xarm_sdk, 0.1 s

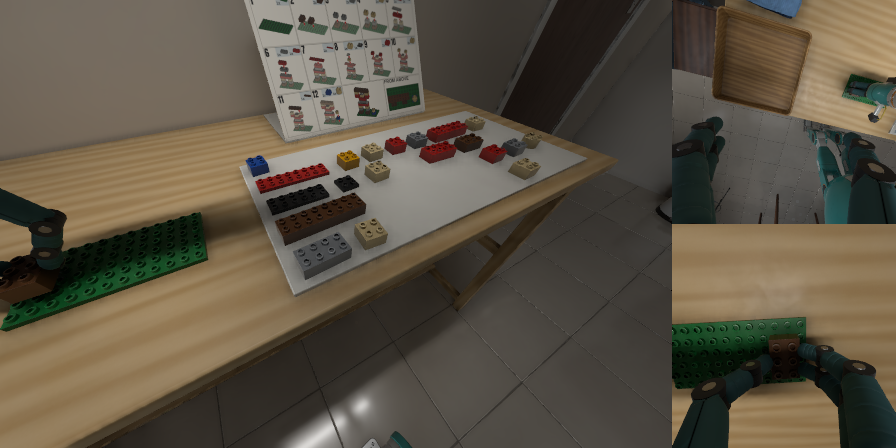R 476 121 803, 1 2 -100, 20 98 2, 25, tips 0 -20 145, 12 22 146, -12 22 146. L 440 401 1124, 0 0 -100, 0 -100 0, 126, tips 0 75 145, 12 -74 147, -12 -74 147. Base. Head -39 46. Camera 169 -50 999, 54 -44 -72, -63 -78 0
right.set_servo_cartesian([475.9, 120.9, 802.8, 178.8, 0.4, 168.4])
right.set_gripper_position(170)
right.move_thumb(0.0, -20.3, 144.5)
right.move_index(11.5, 22.1, 146.0)
right.move_middle(-11.5, 22.1, 146.2)
left.set_servo_cartesian([440.5, 400.6, 1124.2, 179.9, -0.2, 0.0])
left.set_gripper_position(850)
left.move_thumb(0.0, 75.1, 145.4)
left.move_index(11.5, -74.0, 146.6)
left.move_middle(-11.5, -74.0, 146.6)
base.move(0.0, 0.0, 0.0)
head.move(-38.9, 45.7)

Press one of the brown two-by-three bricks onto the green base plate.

right.set_servo_cartesian([474.8, 118.2, 794.1, 178.2, 0.3, 168.4])
right.set_gripper_position(70)
right.move_thumb(0.0, 5.4, 132.7)
right.move_index(11.5, -0.7, 137.1)
right.move_middle(-11.5, -0.7, 137.3)
left.set_servo_cartesian([440.8, 400.2, 1124.1, 180.0, -0.2, 0.0])
head.move(-38.8, 45.7)
